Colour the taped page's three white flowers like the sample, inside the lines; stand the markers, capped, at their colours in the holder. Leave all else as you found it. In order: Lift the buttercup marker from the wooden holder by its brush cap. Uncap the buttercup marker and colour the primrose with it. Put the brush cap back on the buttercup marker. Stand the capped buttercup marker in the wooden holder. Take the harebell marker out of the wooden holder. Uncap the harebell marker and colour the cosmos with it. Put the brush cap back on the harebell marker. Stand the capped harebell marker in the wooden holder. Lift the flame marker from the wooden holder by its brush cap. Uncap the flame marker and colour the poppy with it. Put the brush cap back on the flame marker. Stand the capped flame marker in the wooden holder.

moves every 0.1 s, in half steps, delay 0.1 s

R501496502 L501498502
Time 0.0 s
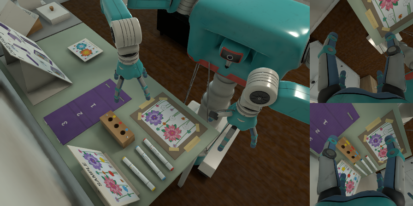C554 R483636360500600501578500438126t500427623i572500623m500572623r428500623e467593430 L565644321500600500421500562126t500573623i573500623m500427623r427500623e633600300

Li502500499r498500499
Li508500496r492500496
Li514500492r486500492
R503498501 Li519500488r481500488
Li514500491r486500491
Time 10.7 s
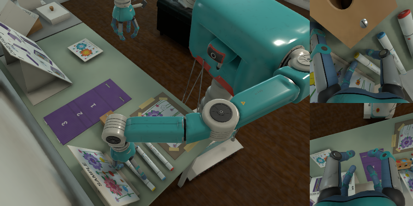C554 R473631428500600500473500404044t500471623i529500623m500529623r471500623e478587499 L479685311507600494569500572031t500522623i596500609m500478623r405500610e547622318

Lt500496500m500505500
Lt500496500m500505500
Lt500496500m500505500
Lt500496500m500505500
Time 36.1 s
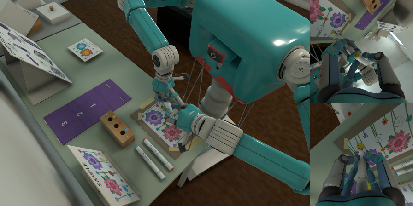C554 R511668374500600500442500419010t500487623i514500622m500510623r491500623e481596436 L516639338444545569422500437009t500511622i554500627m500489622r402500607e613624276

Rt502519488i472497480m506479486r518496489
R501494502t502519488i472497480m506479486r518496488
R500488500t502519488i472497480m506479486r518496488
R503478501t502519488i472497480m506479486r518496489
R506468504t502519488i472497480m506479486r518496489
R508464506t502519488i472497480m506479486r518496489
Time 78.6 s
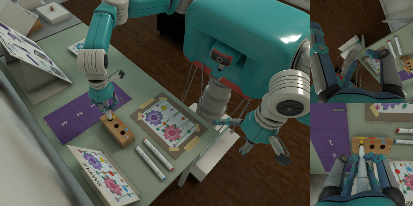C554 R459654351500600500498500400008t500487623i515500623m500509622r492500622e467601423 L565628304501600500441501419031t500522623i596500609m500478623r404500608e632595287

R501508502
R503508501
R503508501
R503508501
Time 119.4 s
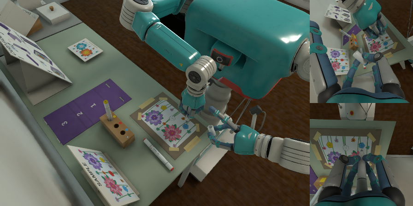C554 R536661351499600500498500400011t500489622i512500622m500513623r489500623e487592402 L548639318428546552559499581009t500511623i598500606m500488624r452500630e658629291

Ri476506483m499472481r524506484 Lr515500499
Ri476506483m499472481r524506484
Ri476506483m499472481r524506484
Ri476506483m499472481r524506484
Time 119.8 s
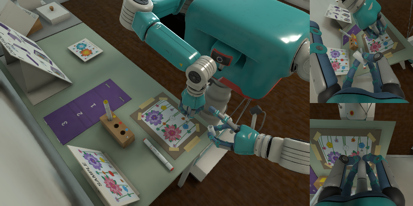C554 R536661351499600500498500400011t500489622i512500622m500513623r489500623e487592402 L548639318428546552559499581009t500511623i598500606m500488624r468500629e658629291

Ri476506483m499472481r524506484
R501492502i476506483m499472481r524506484 L499502504
R496482501497498497500i476506483m499472481r524506484 L497510509
R485472501491496490500i476506483m499472481r524507484 L490526520
R472470503485492480500i476506483m499472481r524507484 L481548533
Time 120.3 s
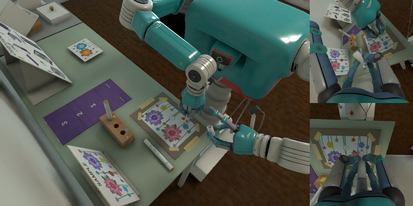C554 R535658351501600498499498400011t500489622i512500622m500513623r489500623e484591405 L548641319428546552559500581009t500511623i598500606m500488624r469500629e657630291

R461472502478488471500i476506483m499472481r524507484 L476564543
R454476502472488467500i476506483m499472481r524507484 L472576549
R453478503470488466500i476506483m499472480r524507484 L470580552
R450478501470488466500i476506483m499472480r524507484e440546582 L470580552
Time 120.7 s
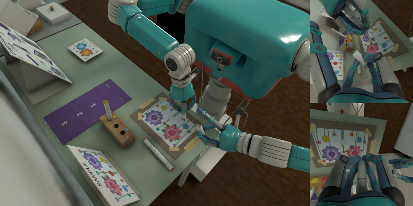C554 R527653351524595482504480402011t500489622i512500622m500513623r489500623e469598420 L542657328428546552559499581009t500511623i598500606m500488624r469500629e650640293

R460488498473488469500i476506483m499472480r524507484e458544566 L476578543
R479508492477490476500i476506483m499472481r524507484e476546542 L484570528
R496520489485494486500i476506483m499472480r524507484e490544516 L492556515
R507524489494498494500i476506483m499472480r524507484e499532498 L501540508
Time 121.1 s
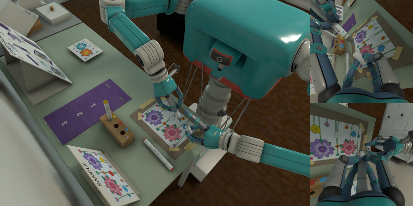C554 R520653349545584468506462408011t500489622i512500622m500513623r489500623e463608430 L537673336428546552559499581009t500511623i598500606m500488624r469500629e646650296

R510514493i476506483m499472480r524507484 L501520502
R508504498i476506483m499472480r524507484 L503506501
Ri476506483m499472480r524507484
Ri476506483m499472480r524507484
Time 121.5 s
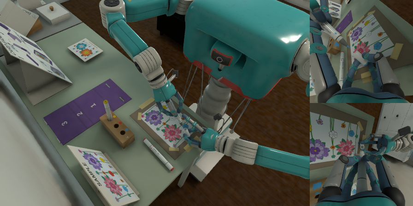C554 R521656348546582467506460408011t500489622i512500622m500513623r489500623e463610429 L537678337428546552559500581009t500511623i598500606m500488624r469500629e646651297

R501498502i476506483m499472480r524507484
R504500501i476506483m499472480r524507484
R510506499i476506483m499472480r524507484
R515512495i476506483m499472480r524507484
R517518493i476506483m499472480r524507484 L500498500
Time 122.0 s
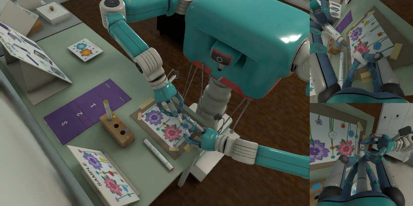C554 R523657347546582467506460408011t500489622i512500622m500513623r489500623e464610428 L537678337428547552559499581009t500511623i598500606m500488624r469500629e646651297

R515520493i476506483m499472480r524507484
R513520494i476506483m499472480r524507484
R512518492i476506483m499472480r524507484
R512516492i476506483m499472480r524507484
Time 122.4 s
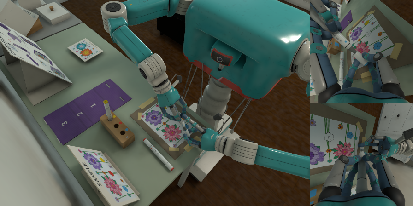C554 R526662346546583467506460408011t500489622i512500622m500513623r489500623e465613425 L537678336428547552559499581009t500511623i598500606m500488624r469500629e646651297

R511514494i476506483m499472480r524507484
R510512497i476506483m499472480r524507484
R506508498i476506483m499472480r524507484
Ri476506483m499472480r524507484
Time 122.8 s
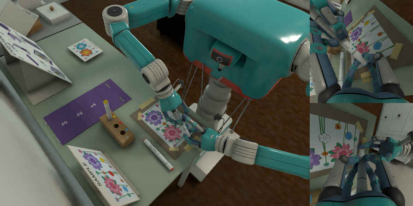C554 R527665344546582467506460408011t500489622i512500622m500513623r489500623e466615423 L537678336429547552559499581009t500511623i598500606m500488623r469500629e646651297

Rt500514491i473506480m499469477r527507481
Rt500516489i471506477m499467474r529506478
Rt500518488i468505474m499465471r532506475
R504500501i468506474m499466472r532506475
R508506498i469506474m499467474r531506475
R510510497i469506474m499468475r531506475
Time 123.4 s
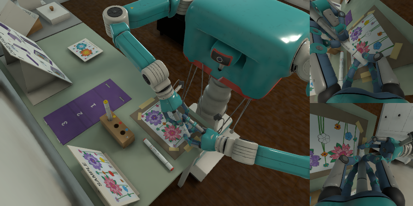C554 R528666344546582467506460408010t500489622i512500622m500513623r489500623e466615423 L537678336429547552559499581009t500511623i598500606m500488623r470500629e646651297

R509512495i469506474m499467475r531506475
R511514494i469506474m499467474r531506475 Lr496500500
R513518496i469506474m499467474r531506476
R515520495i469506474m499467475r531506476 Lr494500501
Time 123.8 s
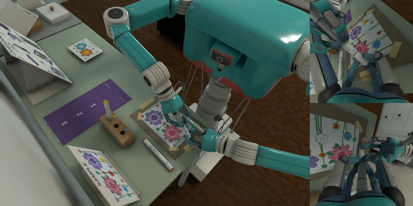C554 R529667343546582467506460409010t500489622i512500622m500513623r489500623e467616422 L538679336429548552558499581009t500511623i598500606m500488624r474500628e647651297

R515524495t500520486i470500477m500468475r532500474
R515524493 L496488506
R515522495 Lr495500500
hold
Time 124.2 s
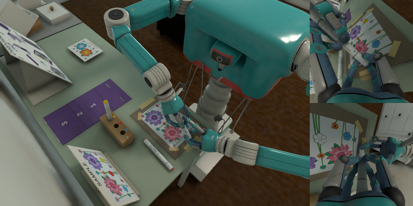C554 R529667343546582467506460409010t500489622i512500622m500513623r489500623e467616422 L538679336429548551558499581009t500510622i598500606m500488624r473500629e647651297

hold
R512516498
R508512499
R505506503
R501500504
R499494504
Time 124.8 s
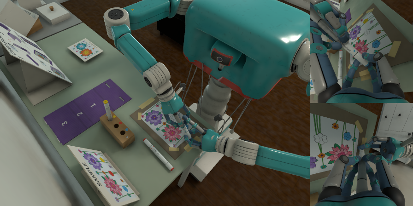C554 R528667343546582467506460408010t500489622i512500622m500513623r489500623e467616422 L538679336429548552559499581009t500511623i598500606m500488624r473500628e647651297

R498492507 Lr497500500
R499494504 Lr499500500
hold
R503498501
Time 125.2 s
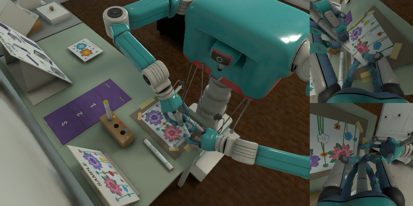C554 R528666344546582467506460408010t500489622i512500622m500513623r489500623e466616423 L537678336429547552559500581009t500511623i598500606m500488624r470500629e646651297

hold
R501496502
R495484504 L496490501
R490470507e493480511 L494480502
R484456509t500515490i476500484m500474482r526500482e492472513 L489466504
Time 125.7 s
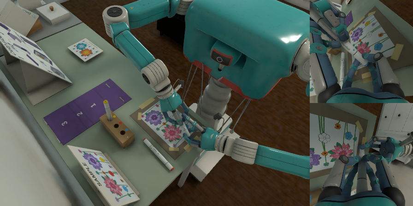C554 R527663344546582467506460408010t500489622i512500622m500513623r489500623e466614424 L536676337428546552559499581009t500511623i598500606m500488624r470500628e645650296

R482444508t500516490i474500483m500472481r527500481e490472516 L484454503
R479440507t500518488i472500480m500470478r530500477e492472515 L482450504
R479440507t500520485i469500476m500467474r532500473e494474513 L484450501
R479438507t500520486e494470514 L482448502
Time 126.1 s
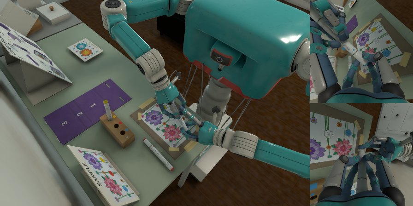C554 R522652345546582467506460408010t500489622i512500622m500513623r489500623e464608427 L532665338428546552559500581009t500511623i598500606m500488624r470500628e640646293

R479442507 L484452503
R483450506r532500474 L488462502
R491470505 L494480502
R494480502 L497492499
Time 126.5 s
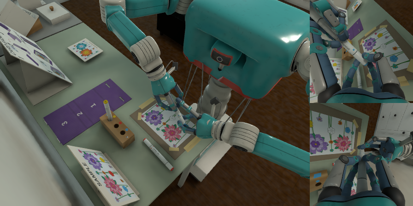C554 R519644346546583467506460408010t500490622i512500622m500513623r489500623e464604429 L528657339428546552559500581009t500511623i598500606m500488624r470500628e635642291

hold
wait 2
L505504496t500488493m500520489
L505502496t500501500m500501500
Lt500501500m500499500
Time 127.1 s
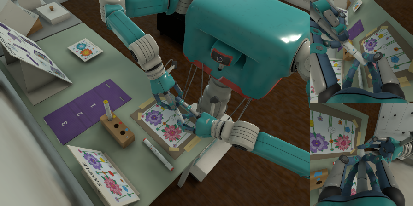C554 R519643346546583467506460408010t500490622i512500622m500513623r489500623e464603429 L528656338428546552559500581010t500511623i598500606m500488624r470500628e635642291

L505502496t500502500m500497500
L512496492t500502499m500496499
Rt500515491i475500484m500473482r526500482 L522486484t500507499i500500501m500492499r482500501
Rt500513492i477500485m500475484r524500484 L541472472499500498500t500510499i499500501m500491499r463500497
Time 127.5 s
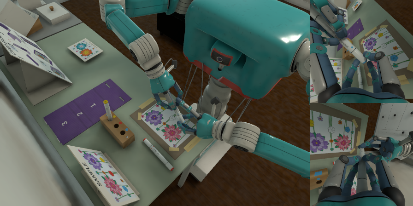C554 R519643346546582467506460408010t500489622i512500622m500513623r489500623e464603429 L530656337428546552558499581017t500515623i598500606m500485624r469500629e638641291

R501498502 L556462459496500495500t500507501i498500502m500493500r452500490
R489498499503502503500 L559456454486502483500t500503501r457500485
R471498495507502508500 L552456454478502469500i501500499m500499500r470500485
R442500489516506516500 L543458459471502463500r483500489
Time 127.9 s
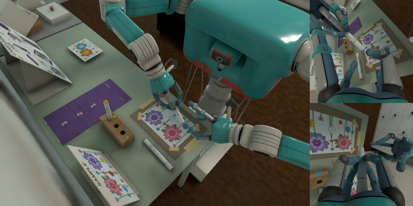C554 R517643346544584468506462408011t500489622i513500622m500513623r489500623e464602428 L541648328433556549559500581032t500523623i595500609m500477623r420500620e647628289

R417500485523510524500 L540462460471500461500r489500492
R401500480526510529500 L538462460471500461500r493500495
R392502478528512533500t500515490i475500483m500473482r526500481 L538462460470500459500r495500496
R388500477528514535500t500517488i472500480m500471479r529500478e537470452 L536462463470500459500
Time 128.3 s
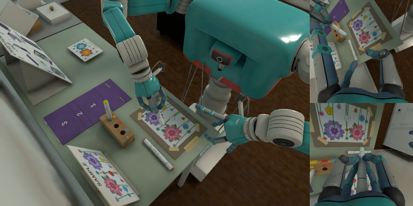C554 R498644342527595481505479402011t500489622i513500622m500513623r489500623e468597421 L551640319453582534559500581032t500523623i596500609m500477623r405500610e643613286

R392502478526514534500t500519487i470500477m500468476r531500475e542474449 L536464463471500461500
R410512483520510529500t500520486i469500475m500467474r532500473 L538464462471502461500r498500498
R432524486516508522500 L536464463471502461500
R462528493509504514500r532500474 L532468469474500464500
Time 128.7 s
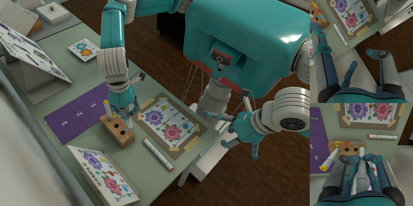C554 R476646338504600497499497400010t500489622i512500622m500513623r489500623e477595411 L559633310481597515559499581032t500523623i596500609m500477623r406500611e635602286

R487524498t500514491i475500483m500474482r526500482 L527474472478500471500e477458505
R498512501501500502500t500513492i477500485m500475484r524500484 L520480483483500480500r497500497e489462506
L511486490490500489500e493476504
L507494496496500495500e497486503
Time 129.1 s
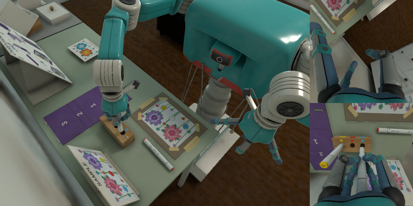C554 R472651338500600500498500400011t500489622i513500622m500513623r489500623e478597410 L565628305499600501559500581032t500523623i596500609m500477623r406500610e632595287

Le498498501
hold
hold
hold
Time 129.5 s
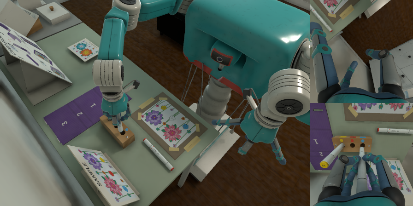C554 R472651337500600500498500400011t500489622i513500622m500513623r489500623e478597410 L565628304501600500559499581032t500523623i596500609m500477623r406500610e632595287

R503502501
R505506503
R505508503
R505506503
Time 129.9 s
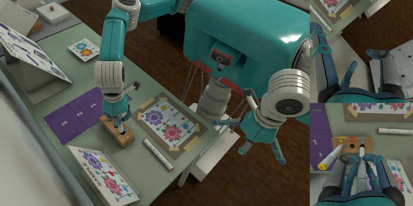C554 R473652338500600500498500400011t500489622i513500622m500513623r489500623e477597410 L565628304501600500559499581032t500523623i596500609m500477623r406500610e632595287

R505508503
R505508503
R503508501
R503508501
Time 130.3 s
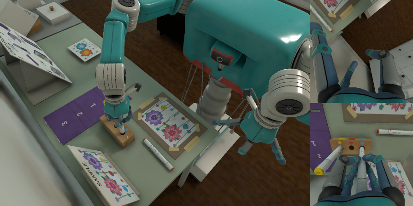C554 R473655338500600500498500400011t500489622i513500622m500513623r489500623e477598410 L565628304501600500559500581032t500523623i596500609m500477623r406500610e632595287

R503508501
R501508502
R500508500
R502508499
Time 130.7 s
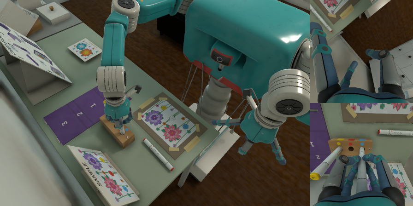C554 R473657338500600500498500400011t500489622i513500622m500513623r489500623e477600410 L565628304501600500559500581032t500523623i596500609m500477623r406500610e632595287

R503508501
R501508502
R501508502
R503508501
